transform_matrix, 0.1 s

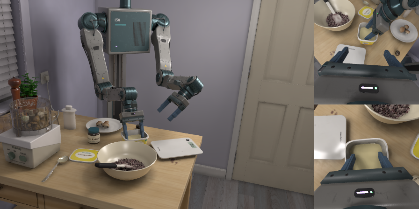R 664 -198 59, 49 -5 -87, -9 -100 0, 70. L 679 -43 159, -6 -74 -67, -100 8 0, 110. Camera 1822 -745 691, -82 47 -34, 48 88 5
right matrix: 0.867 -0.089 0.491 0.664 -0.076 -0.996 -0.046 -0.198 0.493 0.002 -0.870 0.059; gripper: 0.070
left matrix: -0.055 -0.997 -0.060 0.679 -0.670 0.082 -0.738 -0.043 0.740 0.000 -0.672 0.159; gripper: 0.110

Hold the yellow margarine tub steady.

right matrix: 0.866 -0.084 0.493 0.664 -0.070 -0.996 -0.048 -0.199 0.495 0.007 -0.869 0.088
left matrix: -0.055 -0.997 -0.060 0.679 -0.671 0.082 -0.737 -0.043 0.740 0.000 -0.673 0.159
